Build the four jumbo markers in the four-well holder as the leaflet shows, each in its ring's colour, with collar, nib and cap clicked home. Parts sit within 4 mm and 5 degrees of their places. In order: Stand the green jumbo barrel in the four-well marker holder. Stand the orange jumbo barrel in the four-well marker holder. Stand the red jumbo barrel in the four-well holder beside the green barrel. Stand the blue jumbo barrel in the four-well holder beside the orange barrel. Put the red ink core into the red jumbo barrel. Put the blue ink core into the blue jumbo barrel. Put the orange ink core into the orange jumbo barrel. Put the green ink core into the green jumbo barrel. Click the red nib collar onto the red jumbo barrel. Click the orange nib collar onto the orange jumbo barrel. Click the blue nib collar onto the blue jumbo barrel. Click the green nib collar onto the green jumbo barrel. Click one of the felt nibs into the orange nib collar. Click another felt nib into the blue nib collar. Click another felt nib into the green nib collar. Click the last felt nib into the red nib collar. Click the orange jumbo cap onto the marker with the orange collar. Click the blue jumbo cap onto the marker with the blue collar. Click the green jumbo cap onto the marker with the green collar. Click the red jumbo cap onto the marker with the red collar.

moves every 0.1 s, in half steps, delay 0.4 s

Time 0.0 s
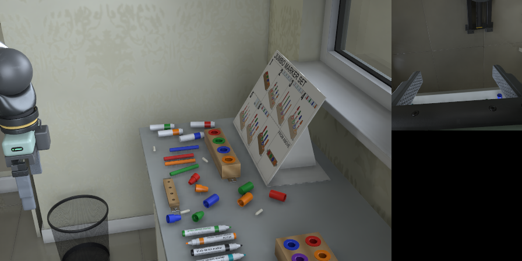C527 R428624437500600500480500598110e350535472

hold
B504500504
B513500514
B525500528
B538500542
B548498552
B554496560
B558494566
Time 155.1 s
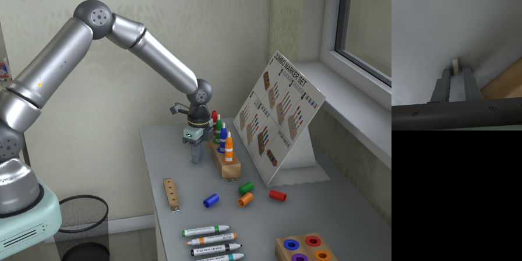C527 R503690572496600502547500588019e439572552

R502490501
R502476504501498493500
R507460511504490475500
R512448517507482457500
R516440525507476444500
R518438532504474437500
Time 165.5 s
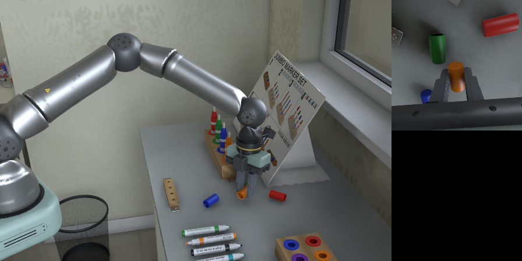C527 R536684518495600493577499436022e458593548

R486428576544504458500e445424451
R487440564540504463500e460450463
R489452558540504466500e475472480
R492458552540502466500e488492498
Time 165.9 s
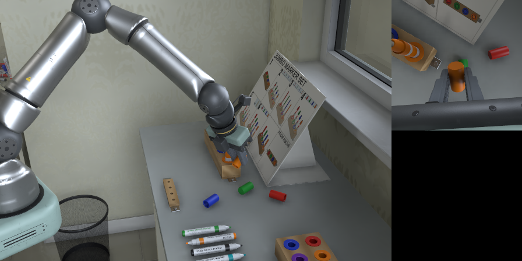C527 R533664534536588530572495430022e442565542

R492466548541502461500
R493476543541502461500
R497496529528502474500
R500514513514500488500
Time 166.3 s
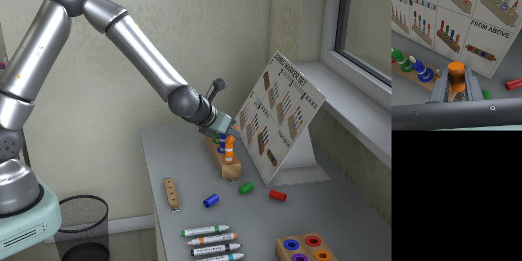C527 R530653546557565550568497427022e432553534

R499524504
R500526503501500498500
R502516501
R501506498
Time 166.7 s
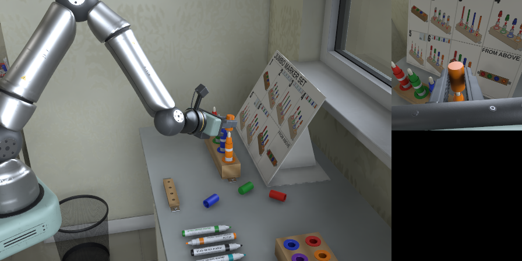C527 R528648555570534563567500426022e435557538

hold
hold
hold
R500504500
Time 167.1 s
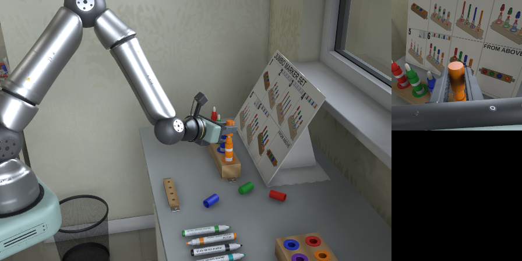C527 R528652556571531564567500426022e438561540

R502508501
R502510501
R502510501
R500510503
R499510502
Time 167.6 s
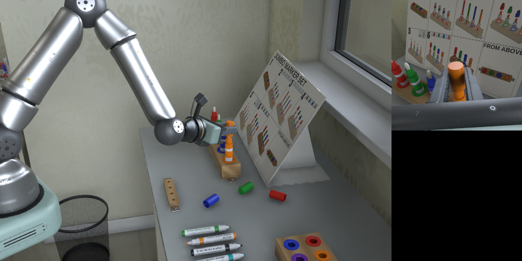C527 R528653556571531564567500426022e438562541

R500508500
R500508500
R497506497503500497500
R494504495504500495500
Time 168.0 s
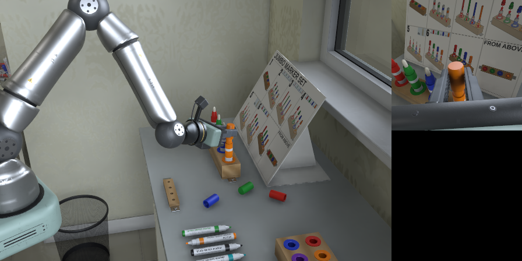C527 R529655556571531564567500426022e440563542

R497502497506500492500
R500502500509500489500
R500504500510500490500
R500502497509500492500
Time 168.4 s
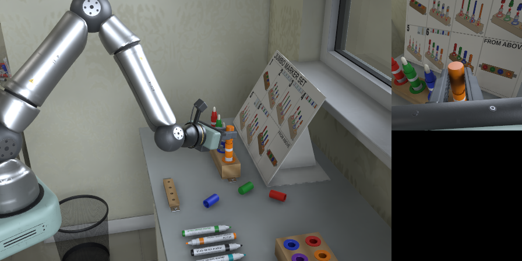C527 R528657556571530564567500426022e441565542

R498504499505500494500
R500510500
R502512501
R500514500
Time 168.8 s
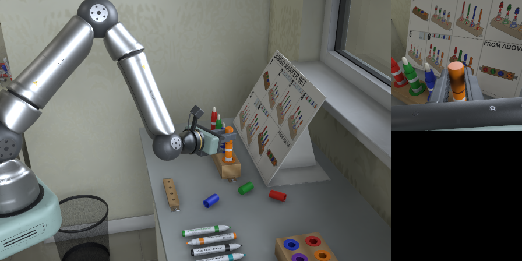C527 R528657556573520566567501426022e444569543

R500518500
R500522500
R497526500
R497530500
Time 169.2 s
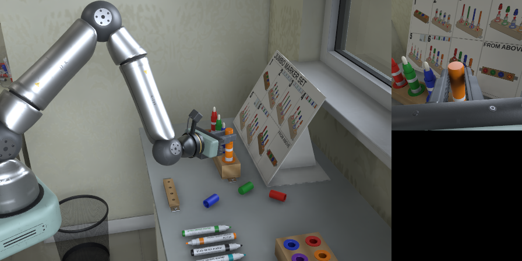C527 R528658555573517566567500426022e446571544

hold
hold
R498520499
R500514500
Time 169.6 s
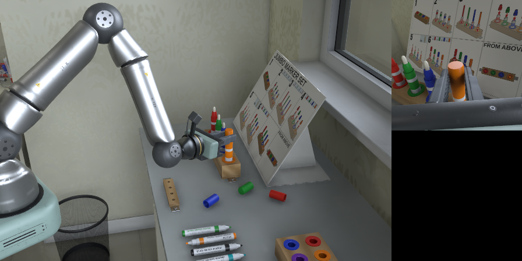C527 R528659555574514566567500426022e447573544

R498510499
R498504499
R498500499
R498498499
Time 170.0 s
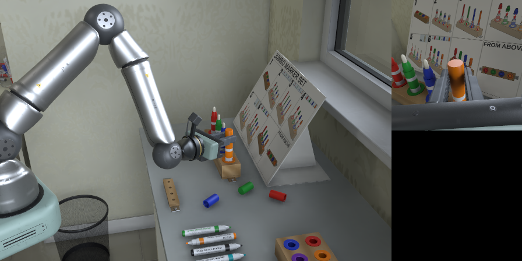C527 R528659555574514566567500426022e448573545

hold
R498498499
hold
hold
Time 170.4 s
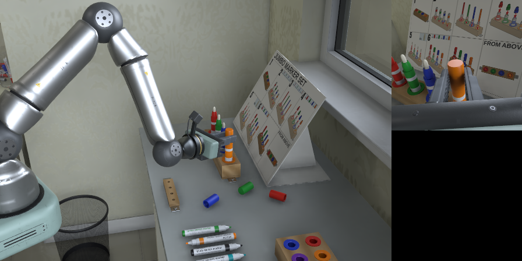C527 R528659556573517566567500426022e447572544

R498500499499500502514
hold
hold
hold
hold
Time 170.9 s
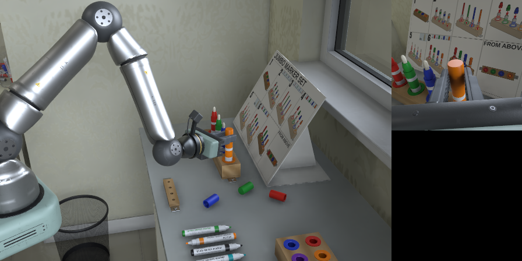C527 R528659556573517566567500426022e446572544

hold
R497496495499500502500
R492490488496500505500
R484484475481498518500
R477484458467498532500
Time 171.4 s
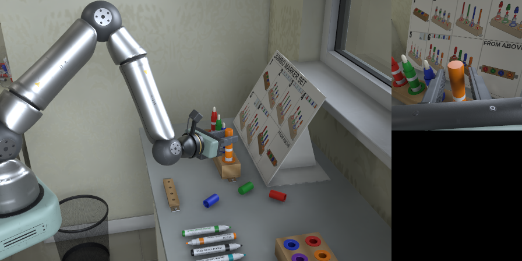C527 R528659555573518566567500426036e446571544

R473490445460498540500
R476502437456496542500
R480512433457496540500
R478520434462496538500
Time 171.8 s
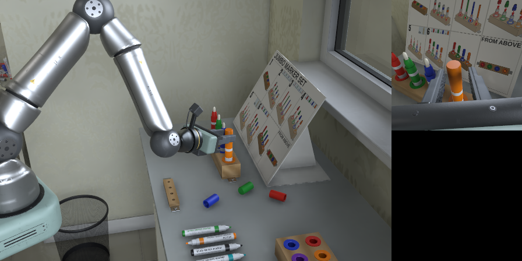C527 R525656551570531564568499426036e442566542

R480530435462496538500
R481542434460496540500
R482560437457494545500e532546549
R482574439455494546500e545574572
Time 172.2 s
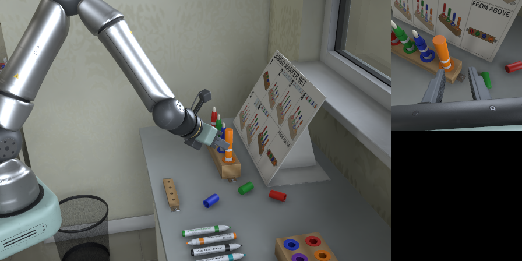C527 R520657537553569550570498428036e431552532

R485578452460496540500
R488570467471496530500
R494550482483498517500
R497528495
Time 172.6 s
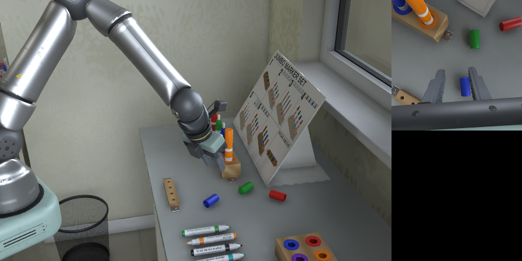C527 R516668523526593525573499432036e434555535

hold
R500502500
hold
hold
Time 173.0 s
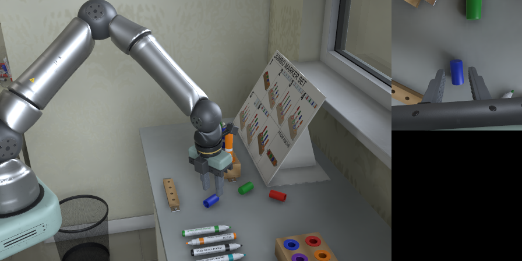C527 R514680517507599508575500433036e444571546

R500510503
R502522504
R503526503
R502524501
R502520501
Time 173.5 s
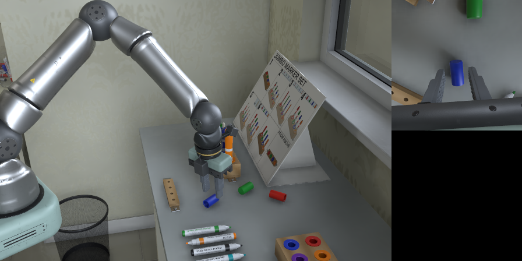C527 R514682516507599508575500433036e444571546

R502514501
R500508500
R499504502
hold
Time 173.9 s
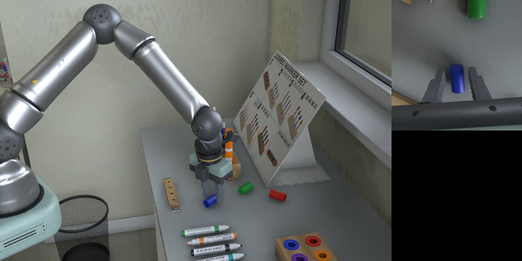C527 R514686517507599508575500433036e446574547

R500502500
R500502500500500500464
hold
hold
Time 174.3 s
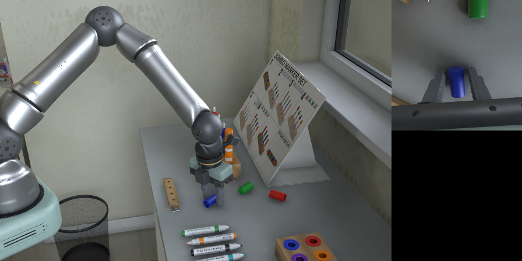C527 R514689517507599508575500433036e447575547

hold
hold
hold
R500482500
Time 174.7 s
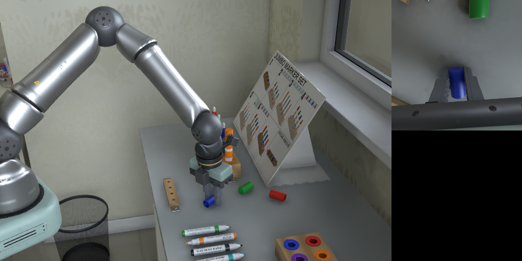C527 R514689517507599508575500433022e447575547

R502460504503500497500
R505432517509504482500
R508408532518510468500
R512402553528514456500e423408459
R516410569533516449500
R516428569529514454500
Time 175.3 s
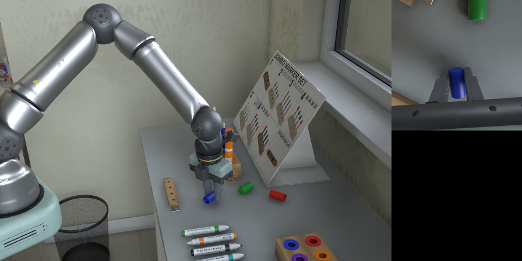C527 R514685518508599509575500433022e445573546

R516442564526510462500
R516454564525510466500
R513458564525508469500e469502529
R515460568526508467500
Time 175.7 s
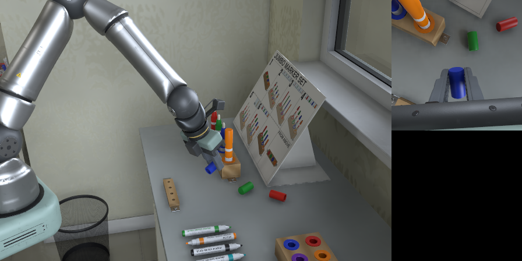C527 R517665529540588525566491425022e429553537

R517462575528508461500
R519466579534510458500
R519468579536510455500
R518476573540508450500
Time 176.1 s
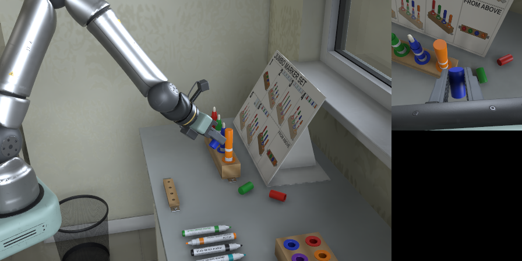C527 R520654543563569536557489419022e421549536

R516486564540506450500
R510504542528504466500
R504520521515500484500
R501528508
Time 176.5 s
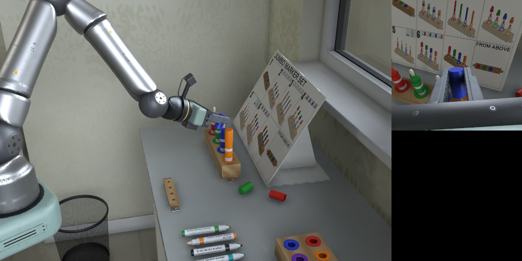C527 R524646560582536544549493413022e417558553

R500530503501500498500
R502518501
hold
R500500500
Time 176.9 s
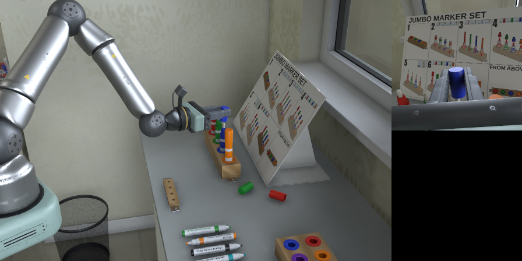C527 R526646570589505545545500411022e419575567

hold
hold
R500504500
R500508500
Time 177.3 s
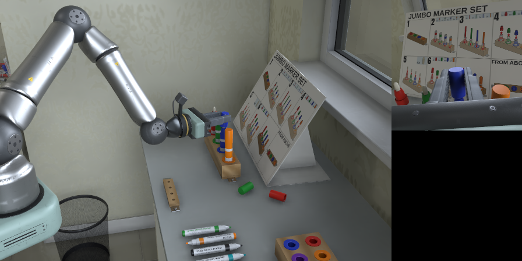C527 R526650570589504545545500411022e421579569

R502510501503500500500
R502510501
R502510501e508504499
R500510500
R500510500
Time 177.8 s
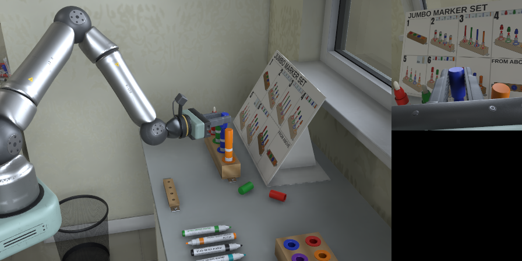C527 R526651570589504545545500411022e421580569

R500510500
R497506497500500497500
R493506497502500494500
R494504498505500491500
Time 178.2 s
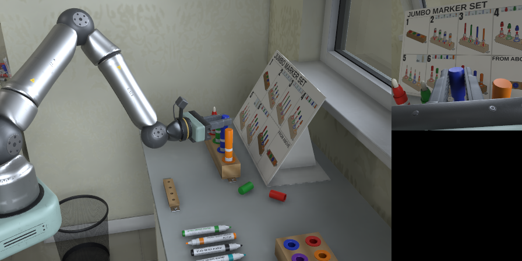C527 R526653571589503545545501411022e423581570

R498500499507500488500
R498502499507500488500
R498504499506500489500
R500506500503500493500
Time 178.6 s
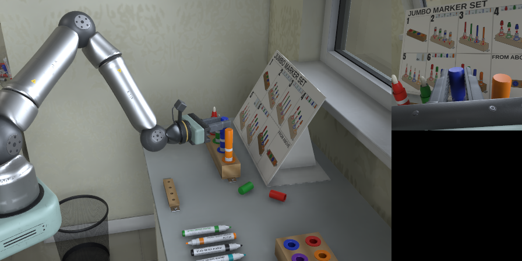C527 R526654570589501546546500411022e423584571

R500510500
R500510500
R500514500
R500518500
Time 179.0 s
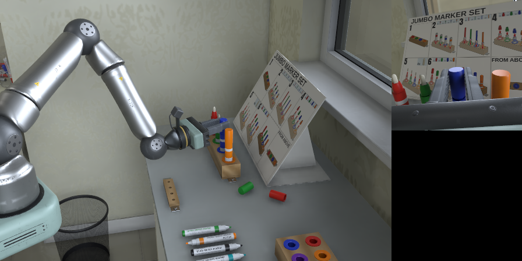C527 R525655570589491545546501411022e425590573

R499522502
R499526502
R499530502
hold
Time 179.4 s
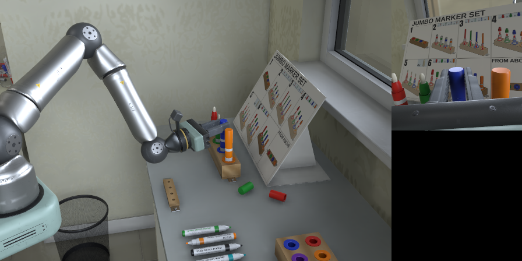C527 R525656570588488545546501411022e426592574

hold
R497520500
R497514500
R497510500
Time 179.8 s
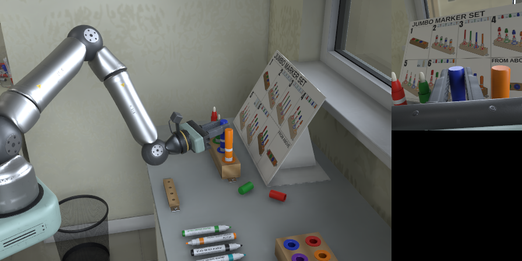C527 R525657570588486545545501411022e427594574

R497504500
R497500500
R497498500
hold
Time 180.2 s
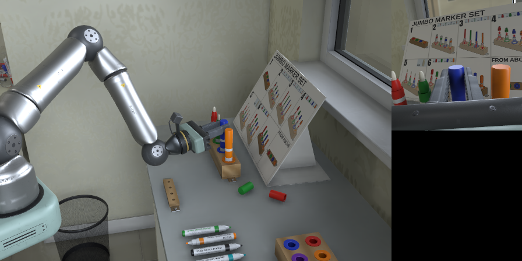C527 R525657570588486545545501411022e427594574

hold
R500500500499500502514
hold
hold
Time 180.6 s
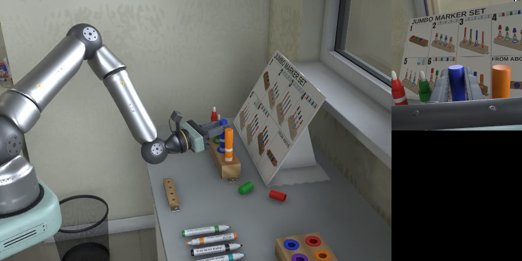C527 R525657570588489545545500411022e426592574

hold
R494496495
R486492489497498503500
R477488471490496515500e489450481
